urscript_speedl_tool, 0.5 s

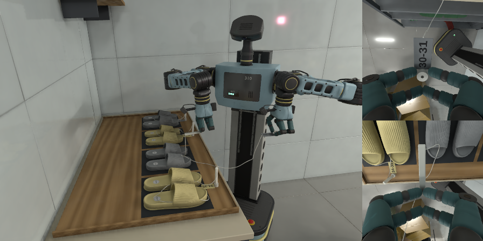R 89 414 912, 9 100 3, -12 -2 99, 0, tips 19 -8 109, 19 8 109, -19 6 108, -19 -6 108. L 377 419 873, -1 100 3, -16 -3 99, 17, tips 19 16 109, 19 -17 109, -19 -6 107, -19 6 107. Base. Camera 599, -1 37 93, 100 3 0

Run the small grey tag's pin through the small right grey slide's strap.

speedl(in_tool([0.015, 0.074, 0.179, 0.00, 0.00, -0.02]), a=5) # right
rq_move(255) # right
set_thumb([0.000, 0.000, 0.000]) # right
set_index([0.000, 0.000, 0.000]) # right
set_middle([0.000, 0.000, 0.000]) # right
set_ring([0.000, 0.000, 0.000]) # right
speedl(in_tool([0.001, 0.001, 0.000, 0.00, 0.00, 0.00]), a=5) # left
rq_move(251) # left
set_thumb([0.000, 0.000, 0.000]) # left
set_index([0.000, 0.000, 0.000]) # left
set_middle([0.000, 0.000, 0.000]) # left
set_ring([0.000, 0.000, 0.000]) # left
set_base([0.000, 0.000, 0.000])
